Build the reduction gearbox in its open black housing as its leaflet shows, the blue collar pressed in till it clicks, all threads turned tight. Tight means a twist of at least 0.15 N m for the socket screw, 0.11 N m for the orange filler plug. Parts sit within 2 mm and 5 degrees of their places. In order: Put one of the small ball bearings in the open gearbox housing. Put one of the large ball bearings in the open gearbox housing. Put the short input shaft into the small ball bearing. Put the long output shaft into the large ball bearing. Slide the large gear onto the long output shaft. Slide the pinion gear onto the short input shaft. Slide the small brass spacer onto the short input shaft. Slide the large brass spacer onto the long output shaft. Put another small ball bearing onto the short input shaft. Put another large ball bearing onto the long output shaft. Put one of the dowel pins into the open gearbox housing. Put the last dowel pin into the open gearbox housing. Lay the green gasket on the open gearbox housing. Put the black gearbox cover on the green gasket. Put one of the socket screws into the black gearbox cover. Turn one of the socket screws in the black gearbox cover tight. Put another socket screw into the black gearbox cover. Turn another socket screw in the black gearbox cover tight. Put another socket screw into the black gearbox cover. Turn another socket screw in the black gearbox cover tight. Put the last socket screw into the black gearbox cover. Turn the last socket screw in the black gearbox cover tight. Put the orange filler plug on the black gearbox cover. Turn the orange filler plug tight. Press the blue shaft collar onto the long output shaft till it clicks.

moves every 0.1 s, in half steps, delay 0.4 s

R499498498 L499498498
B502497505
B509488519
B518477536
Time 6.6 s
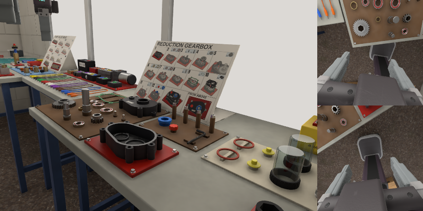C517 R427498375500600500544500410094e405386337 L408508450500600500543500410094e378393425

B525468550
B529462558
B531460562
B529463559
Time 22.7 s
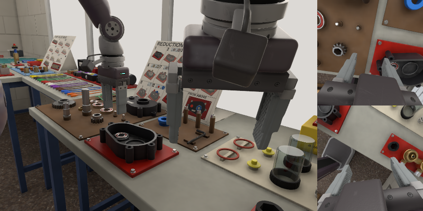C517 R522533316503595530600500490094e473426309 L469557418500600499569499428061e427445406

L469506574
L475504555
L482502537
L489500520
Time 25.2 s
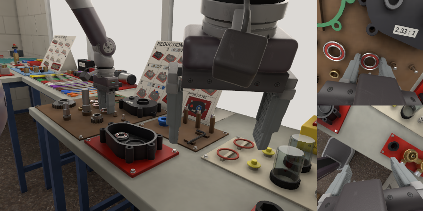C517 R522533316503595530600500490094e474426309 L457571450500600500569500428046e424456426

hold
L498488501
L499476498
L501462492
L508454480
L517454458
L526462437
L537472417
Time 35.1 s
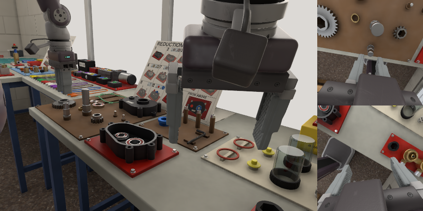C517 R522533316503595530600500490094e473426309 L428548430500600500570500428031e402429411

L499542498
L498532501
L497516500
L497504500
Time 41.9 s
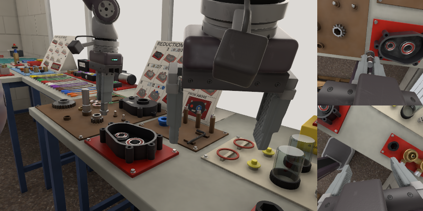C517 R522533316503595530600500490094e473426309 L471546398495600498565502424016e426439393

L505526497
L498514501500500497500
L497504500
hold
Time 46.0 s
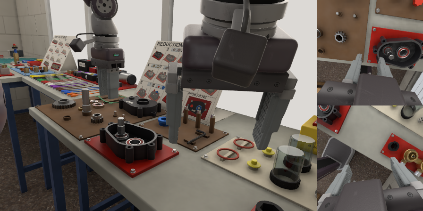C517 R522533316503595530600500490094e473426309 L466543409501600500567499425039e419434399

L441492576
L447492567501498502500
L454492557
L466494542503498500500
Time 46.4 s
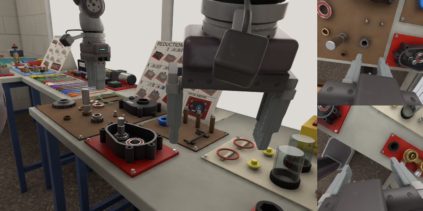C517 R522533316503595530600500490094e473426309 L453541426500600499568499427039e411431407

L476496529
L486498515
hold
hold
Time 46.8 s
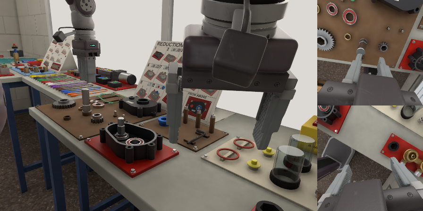C517 R522533316503595530600500490094e474426309 L443540440500600499569499428039e405430413

hold
L497516500
L496532501
L496544501
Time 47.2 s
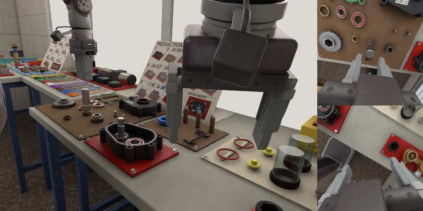C517 R522533316503595530600500490094e473426309 L441539443500600500569500428039e405430413

L497548500
L497542500
L497532500
L497518500
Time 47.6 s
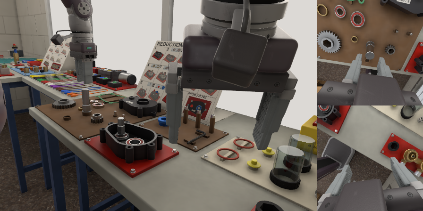C517 R522533316503595530600500490094e473426309 L441544443500600500569500428039e408433416

hold
hold
L497498500500500500461
hold
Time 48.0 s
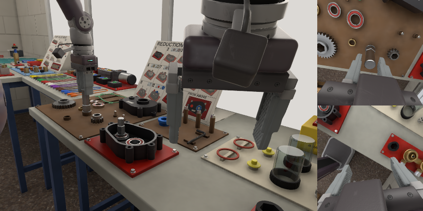C517 R522533316503595530600500490094e473426309 L441553443500600500569500428039e411438418

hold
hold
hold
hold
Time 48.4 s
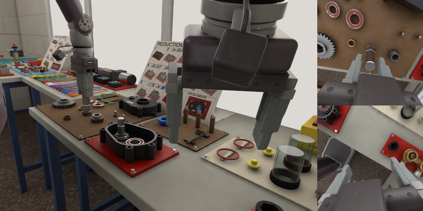C517 R522533316503595530600500490094e473426309 L441553443500600500569500428024e411438418

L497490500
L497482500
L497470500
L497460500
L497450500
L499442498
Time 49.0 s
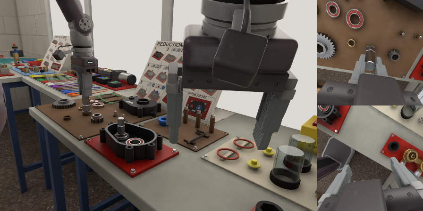C517 R522533316503595530600500490094e473426309 L441552443500600500569500428024e410437418

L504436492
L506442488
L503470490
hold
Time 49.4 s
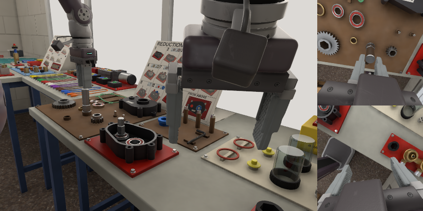C517 R522533316503595530600500490094e473426309 L441543443500600500569500428002e405431414

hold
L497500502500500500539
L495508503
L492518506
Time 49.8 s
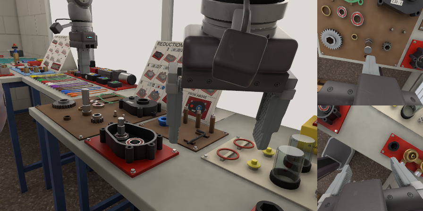C517 R522533316503595530600500490094e473426309 L442534441500600500569500428000e403427410

L490520507
L490518507
L493512505
hold
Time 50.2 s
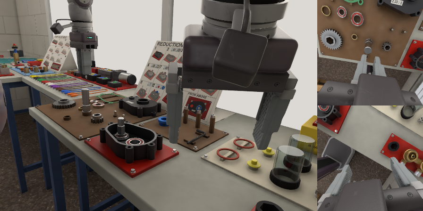C517 R522533316503595530600500490094e473426309 L442535441500600500569500428039e404428412

hold
hold
L497516500
L497534500
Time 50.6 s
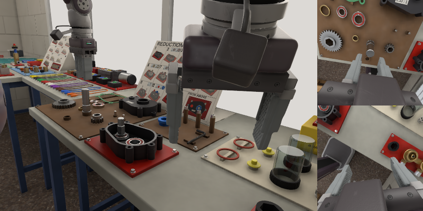C517 R522533316503595530600500490094e473426309 L441539443500600500569500428039e405430413

L499544498499500498500
L499548498
L497544500
L497536500
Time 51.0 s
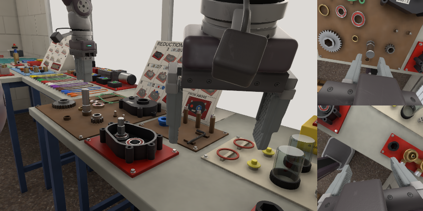C517 R522533316503595530600500490094e473426309 L441543442499600500569500428039e406432414

L497518500
L497504500
hold
L497498500500500500461
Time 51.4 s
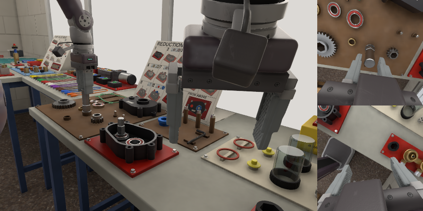C517 R522533316503595530600500490094e473426309 L441553442500600500569500428039e411437418

hold
hold
hold
hold
hold
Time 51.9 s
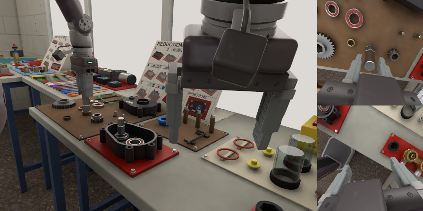C517 R522533316503595530600500490094e473426309 L441553442500600500569500428024e411438418

L497490500
L497482500
L497468500
L497460500
L497448500
L499438498
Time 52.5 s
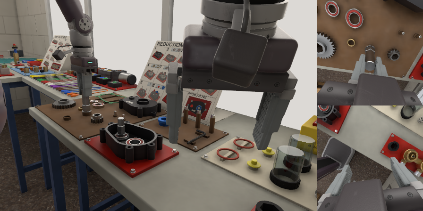C517 R522533316503595530600500490094e473426309 L441552442500600500569500428024e410437418

L504432492
L513434481500502500500
L532450458
L550470435
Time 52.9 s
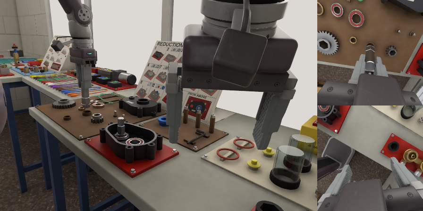C517 R522533316503595530600500490094e473426309 L441543442500600500569500428024e405431414

L560486423499502498500
L564494418
L564496418499502498500
L563498416
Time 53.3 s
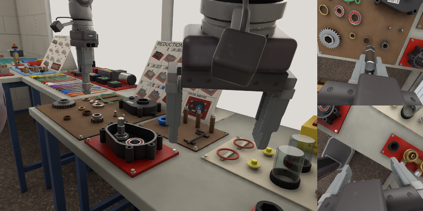C517 R522533316503595530600500490094e473426309 L446531435500600500569500428024e404426406

L563498416
L563496416499502498500
L563496416
L563498416
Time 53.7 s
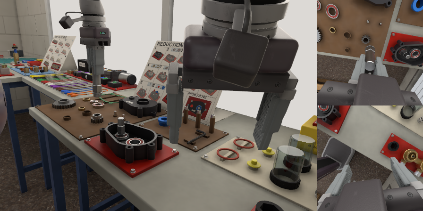C517 R522533316503595530600500490094e473426309 L460531418499600500568500427024e412428399

L561498417499502498500
L563502419
L557516428
L545534439
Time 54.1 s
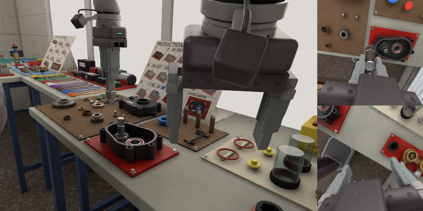C517 R522533316503595530600500490094e473426309 L475531400499600500567500426024e420433391

L523548464499502498500
L506554488
L499544498
L498528501
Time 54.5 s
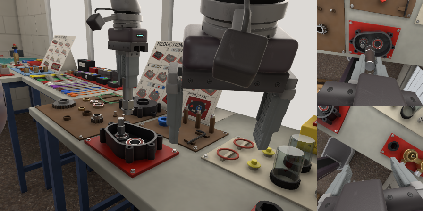C517 R522533316503595530600500490094e473426309 L488534383499600500567500425024e430441384

L496514501
hold
L497496500
hold
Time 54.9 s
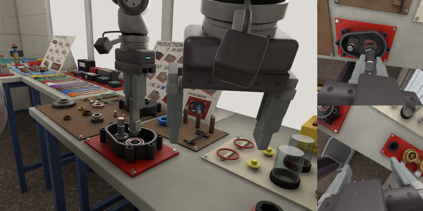C517 R522533316503595530600500490094e473426309 L490544380500600499566500425024e434447383

hold
L497500500
L497504500500498500500
L497506500
L497506500500498500500
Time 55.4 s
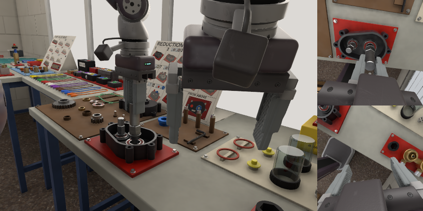C517 R522533316503595530600500490094e473426309 L490546380500600499566500425024e434447383

L497506500
L496506501
L496506501
L497506500
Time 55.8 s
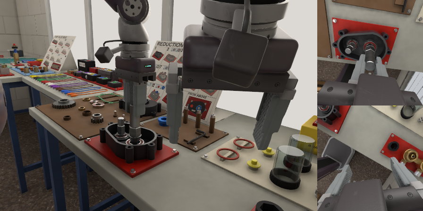C517 R522533316503595530600500490094e473426309 L490547380500600499567500426024e435448383

L497504500
L497504500
hold
hold
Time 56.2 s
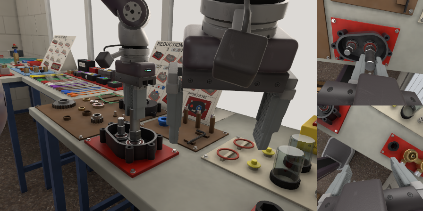C517 R522533316503595530600500490094e473426309 L490550380500600500567500426024e435449383

L497500500500500500511
hold
hold
hold
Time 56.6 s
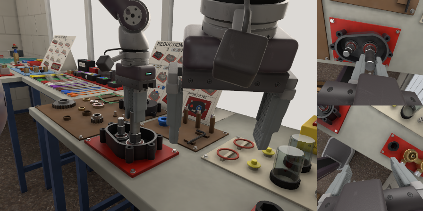C517 R522533316503595530600500490094e473426309 L490551380500600500567500426024e436450383

hold
hold
L496482501
L496466501
L496448501
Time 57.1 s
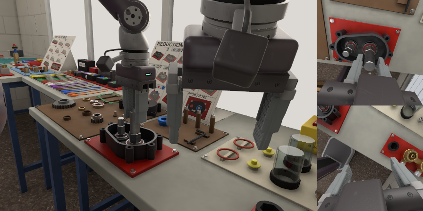C517 R522533316503595530600500490094e473426309 L490551380499600500567500426035e436450383

L492434506
L472438530
L449454553500500500521
L434474569500498500500
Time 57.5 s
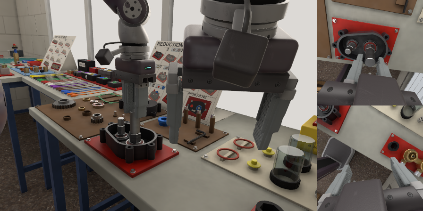C517 R522533316503595530600500490094e473426309 L490545380500600500567500426035e434446383

L427490577
L425498578
L427500577
L427500577
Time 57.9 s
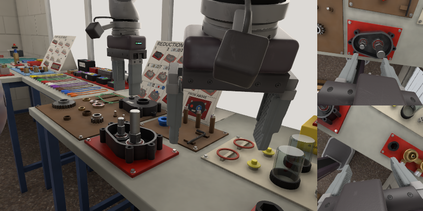C517 R522533316503595530600500490094e473426309 L481535390500600499567499426056e424436388

L426500579
L425500578
L424500579501498502500
L424500579
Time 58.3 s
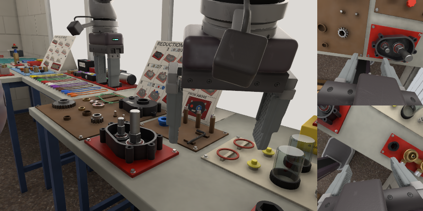C517 R522533316503595530600500490094e473426309 L465534407501600499568499426056e414430396

L426500579
L426500579
L425500578
L424500579
